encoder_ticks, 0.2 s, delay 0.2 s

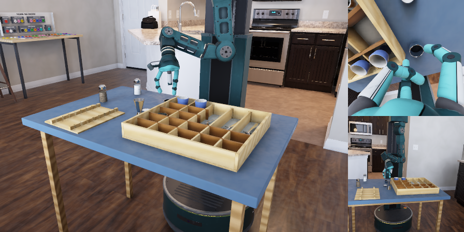R joints 62 -16 127 44 -110 104, 229 -124 83, -1 6 -100, -86 -51 -2, 50, tips 0 30 105, 46 26 153, -15 8 162. Torso joints 695. Base. Camera 1242 458 415, -81 -45 -36, -49 87 1
2758,1867,3489,2552,796,3230,50,0,30,105,46,26,153,-15,8,162,695,0,0,2048

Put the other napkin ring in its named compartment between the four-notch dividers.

2792,1850,3456,2534,817,3171,50,0,29,106,45,26,153,-15,8,162,695,0,0,2048
